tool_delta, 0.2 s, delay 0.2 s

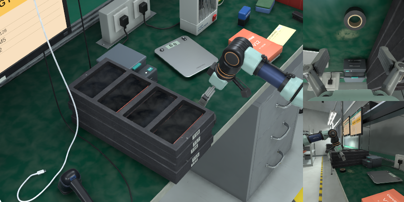R 138 1155 1226, -30 93 22, -58 0 -81, 96. Base. Camera 1277, -3 69 72, 100 5 0

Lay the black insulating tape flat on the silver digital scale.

R514500534500500500500
